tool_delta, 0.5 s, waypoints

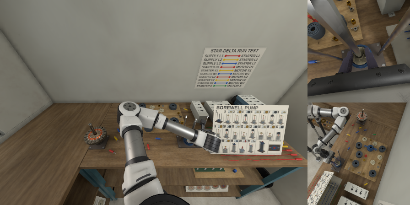R 233 549 398, -1 72 69, 100 1 1, 32. Base. Camera 624, 0 59 80, 100 0 0

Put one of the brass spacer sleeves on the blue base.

R560468357 B500500500
